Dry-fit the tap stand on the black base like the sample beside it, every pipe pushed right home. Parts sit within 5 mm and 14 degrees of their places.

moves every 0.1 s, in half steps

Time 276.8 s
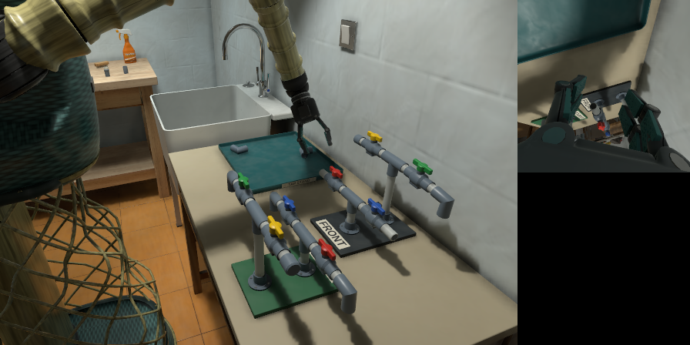C529 R546624524530582452592461491067e487487483

R497506553526526485500
R497506553526526485500
R497508553527526486500
R497508550525526487500
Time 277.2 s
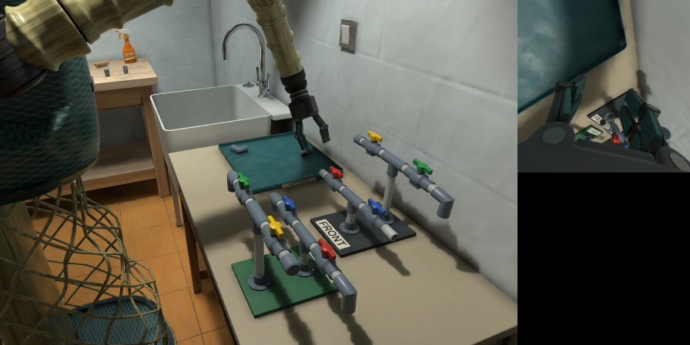C529 R546626535531587462583456465067e486488486

R497508550525526487500
R497508553526526489500
R497508553524528490500
R497510550525528492500e492510518
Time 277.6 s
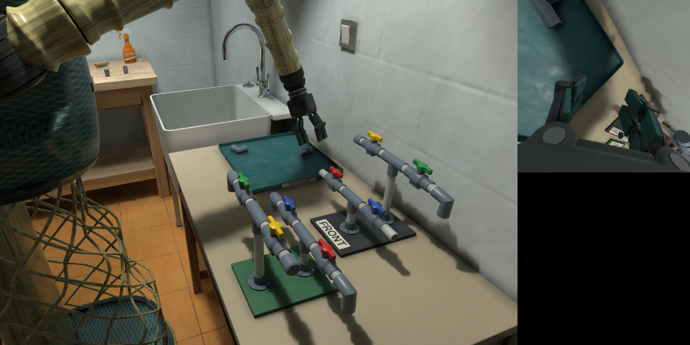C529 R545628547531591472569458442067e485490489

R497512550525528492500
R498510552525528492500
R496512551526528494500
R497512550526530494500
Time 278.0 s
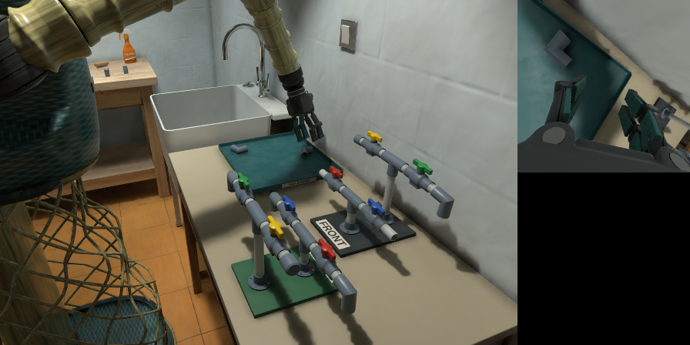C529 R545630558531593483553468421067e483493493

R499514549525530495500
R497516550526530496500
R496516551526528496500
R496516549524528497500e507524503
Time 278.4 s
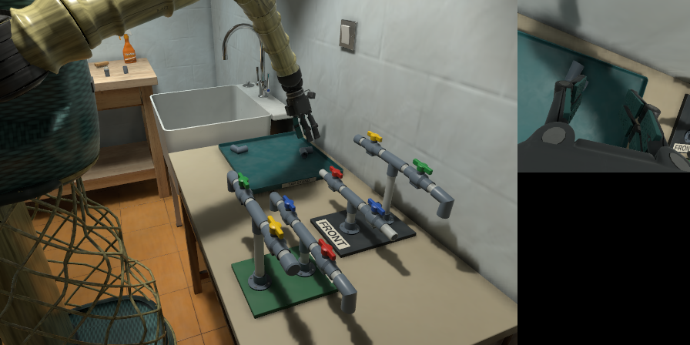C529 R544634569531595493532483407067e482497496

R497518546525530499500e511528498
R500520542523528500500e507528503
R498520536519524500500e499524510
R498522527513514499500e497520511
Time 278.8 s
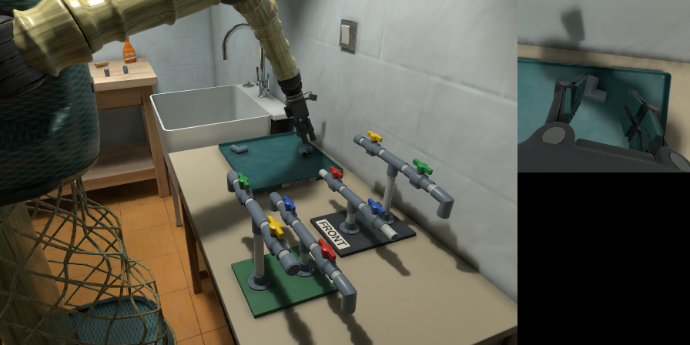C529 R544638577530595501513497401067e484503497

R498520520507506500500e497520511
R499512510e500514507
R499506503e502506499
R500500500502500499500
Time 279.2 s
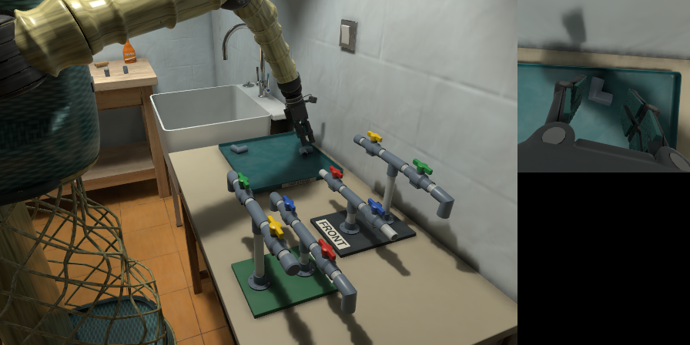C529 R544641579530595503512499401067e483506499

hold
hold
hold
hold
R498522501
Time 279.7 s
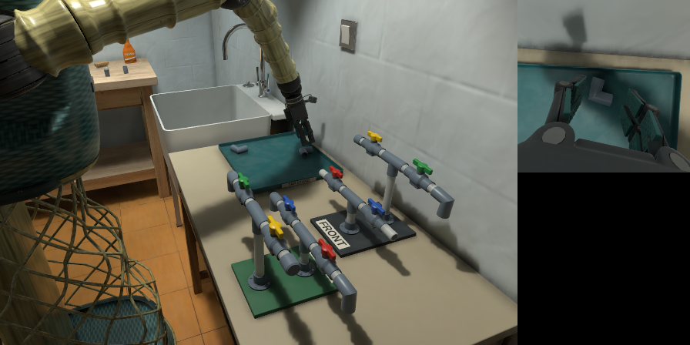C529 R544641579530595504512500401067e483506499

R497544502e508540502
R498554501500498500500e514550496
R503548501e511546498
R500542500e505538501
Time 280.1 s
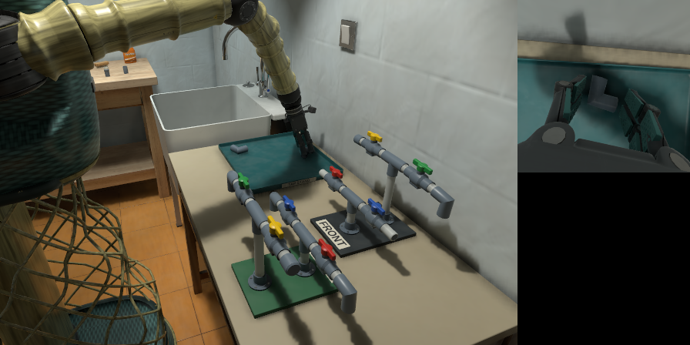C529 R544652579530595503513500401067e485515499

R498532501
R498518501
hold
hold
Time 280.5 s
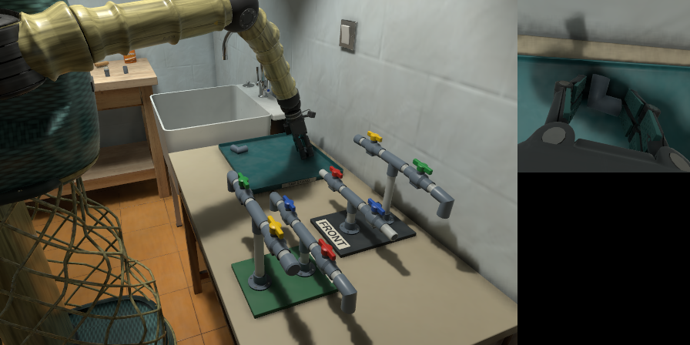C529 R544655579530595504513500401067e486519499

R499498498499500498460
R499500498499500498460
R500500500500500500460
R500502500500500500460
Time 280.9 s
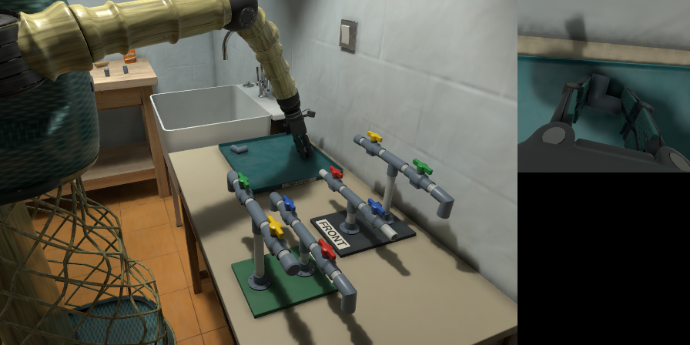C529 R544655579531595504512500401053e485518499

R500502500500500500490
R500502500500500500490
R500502500500500500490
hold
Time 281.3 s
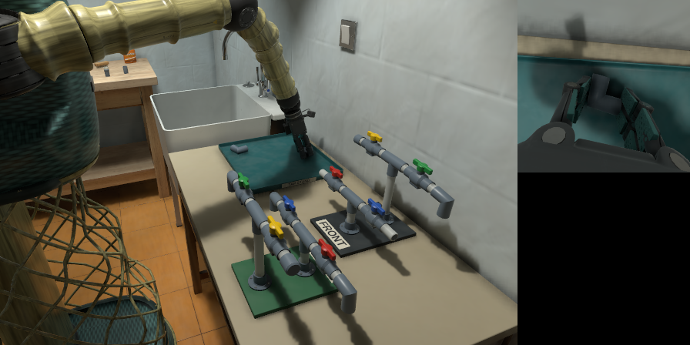C529 R544655579531595504512500401053e485518499

hold
hold
hold
R500478500
R501454497497498499500
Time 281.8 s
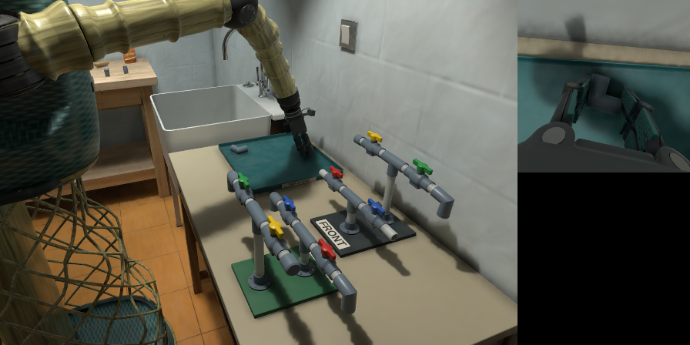C529 R544652579531595504513500401053e485517499

R499446487490488499500
R496454474480476498500
R497468472473464498500
R497478472467458496500
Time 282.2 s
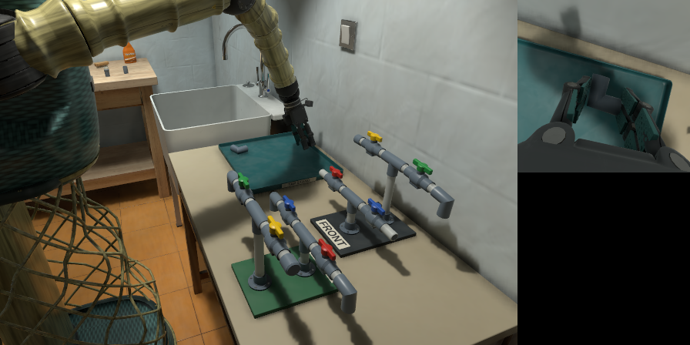C529 R543643574533594495533484407053e485509497

R497486472466456497500
R497488472464458498500e502502496
R497488472464458498500e504504495
R496490470464456498500
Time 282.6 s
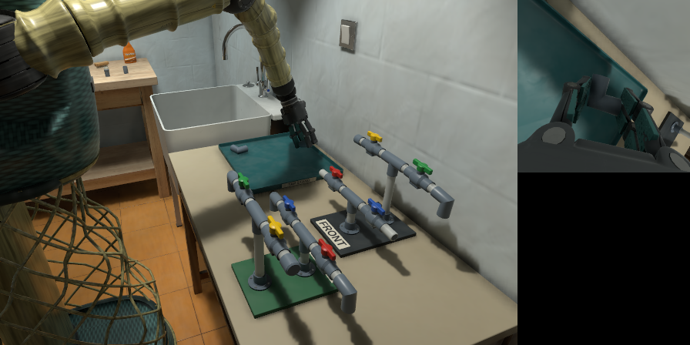C529 R543641568538591483559461429053e485508497

R496490470462456499500
R496492470461458500500e505510497
R497492472462460502500e508510493
R499494468464460503500
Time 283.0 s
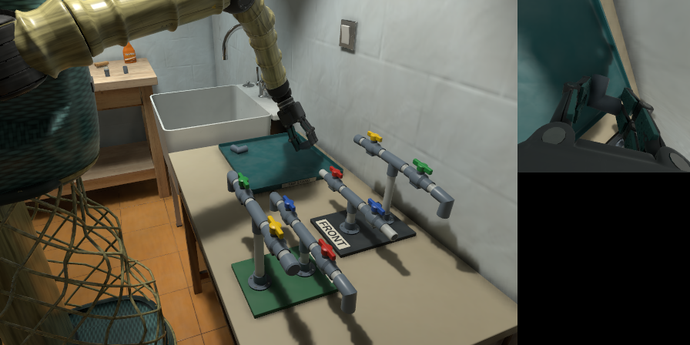C529 R542639561545584471577447465053e485508497

R496494470463458504500e500500500
R494492471460460503500e505506492
R497494472460460503500e500504500
R499496470460460503500e502504496
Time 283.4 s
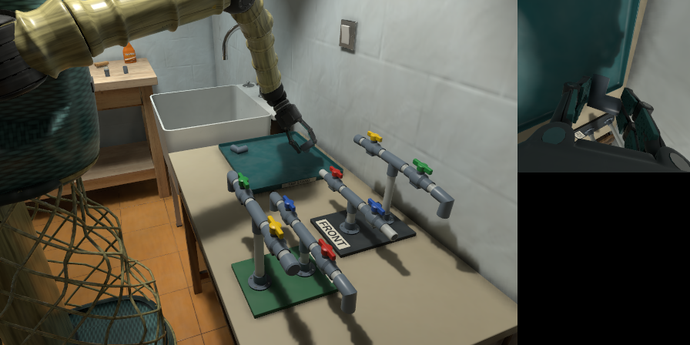C529 R542638555553576463583444506053e485508497

R496494470460462503500e506508494
R496494470459464506500
R498496469459464506500e502504499
R499496470458462504500e508508490
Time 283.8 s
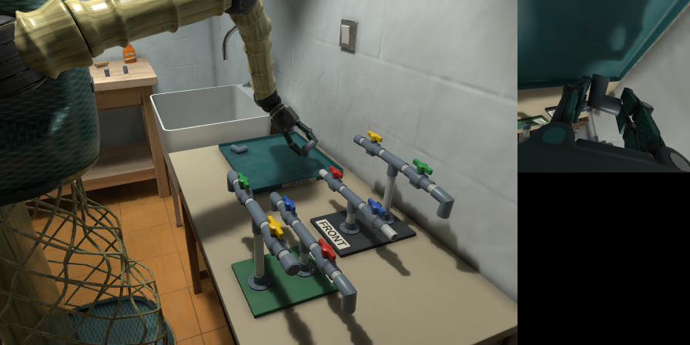C529 R541637548562566458578455544053e486508496

R496496470456464505500
R498496469456464505500
R497494472456466505500e502502496
R495496473456466505500e508510493
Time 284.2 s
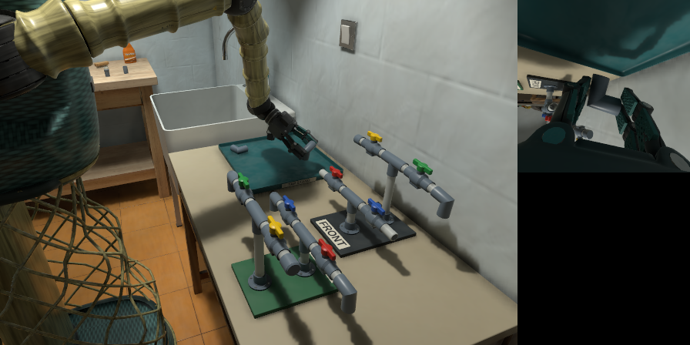C529 R540636542571555456563478575053e486509496

R499500468455468506500e508510490
R499498468455468506500e508508490
R497496472454468504500e499504503
R497496472454468504500e502504499
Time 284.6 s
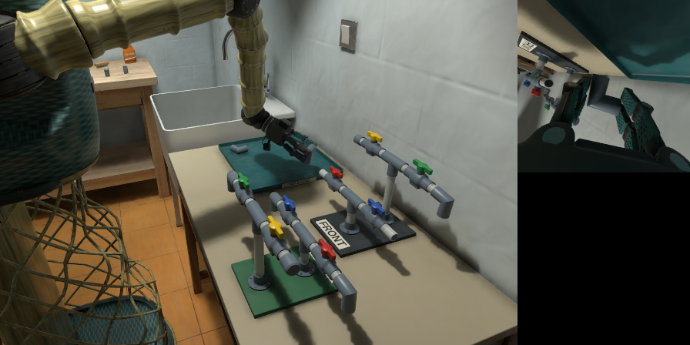C529 R540635536580543458542509590053e487510494

R497498472454470504500e506508494
R499500468454470502500e499504503
R498500469452470501500e506510494
R495498473452472501500e503510498
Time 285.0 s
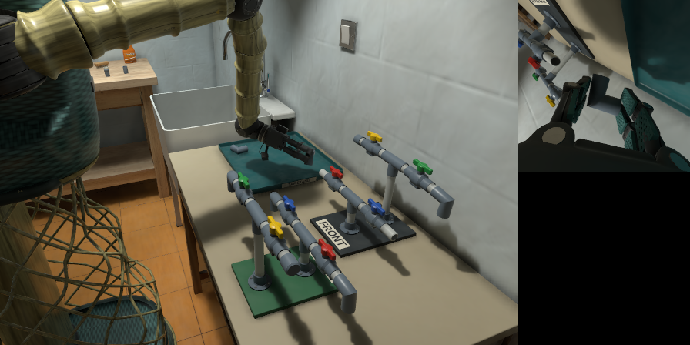C529 R539635529588531464521542588053e488511493

R499500470452474501500e504508495
R499502470452472501500e504508495
R499502470451474499500e499506503
R499500470451474499500e503510498
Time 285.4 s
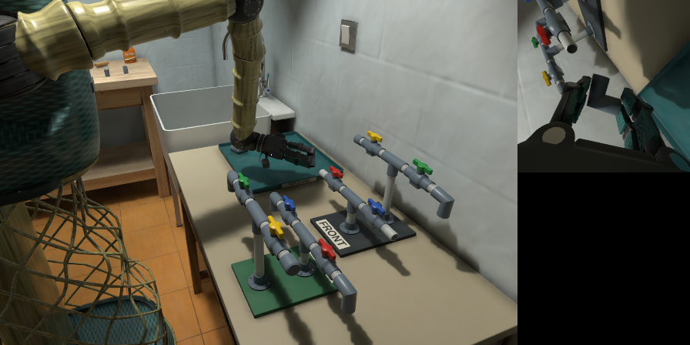C529 R539635523594520474504572570053e489513493

R497502472450476497500e501510502
R499504470451476496500e492506514
R500504472450476495500e499512505
R500502472449476493500e497510507
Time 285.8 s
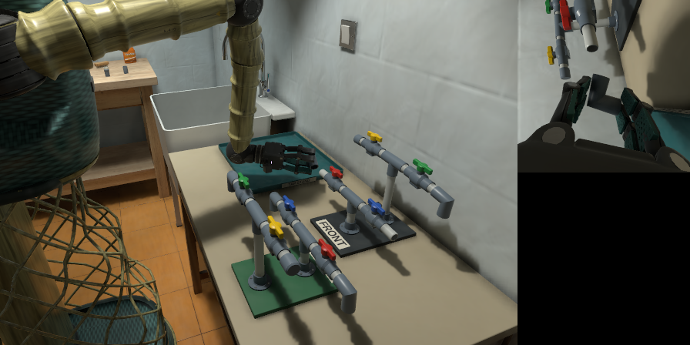C529 R539636516599510486496592538053e489514494

R499506470449478493500e501516502
R500506472451478492500e501516502
R500508477454480490500e494516513
R501508478462484490500e496518509
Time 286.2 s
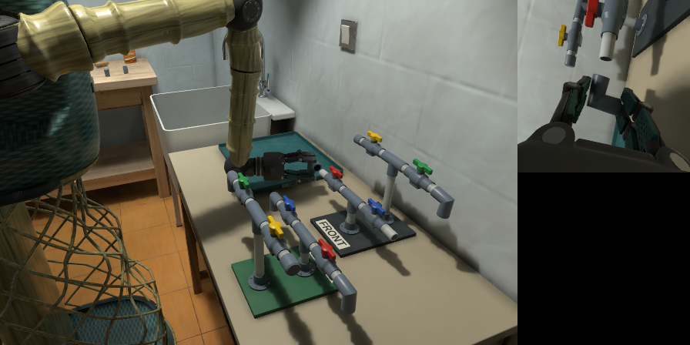C529 R539638511600501500499600503053e488518496

R502510480475490494500e512520486
R504512479489496497500e520518474
R503508486497498499500e511510484
hold
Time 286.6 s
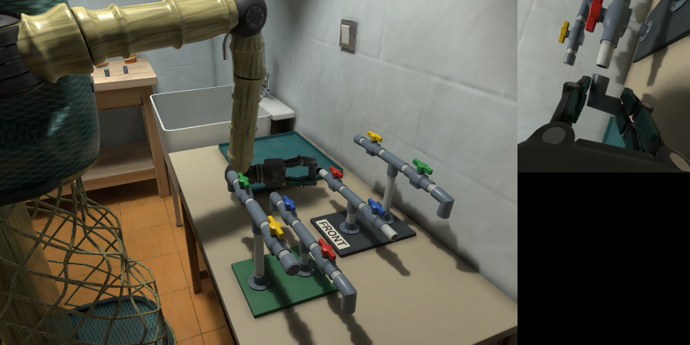C529 R540640507600499504501600495053e491521493

hold
hold
hold
hold
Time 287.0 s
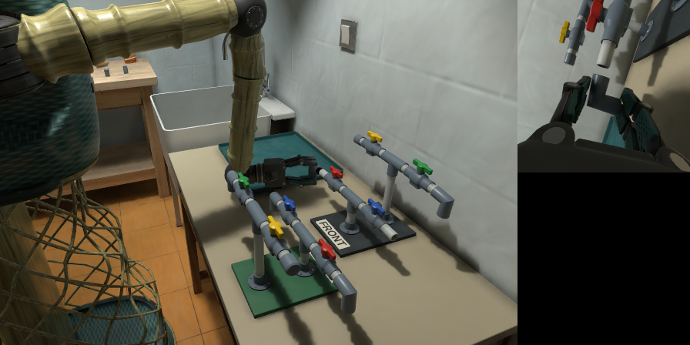C529 R540640507600499504501600495053e491521492

hold
R498500501
hold
hold
R503498493
